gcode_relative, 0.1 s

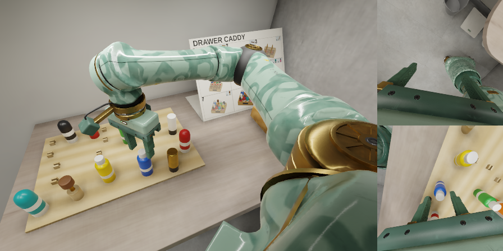R 436 -221 941, 0 0 -100, 99 15 0, 48. L 363 317 997, 0 1 -100, -18 -98 -1, 110. Base. Head -52 42. Camera 159 -66 1284, 46 -58 -67, -78 -62 0

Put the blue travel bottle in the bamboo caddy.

T1 G91 G1 X0.2 Y-0.2 Z-4.3
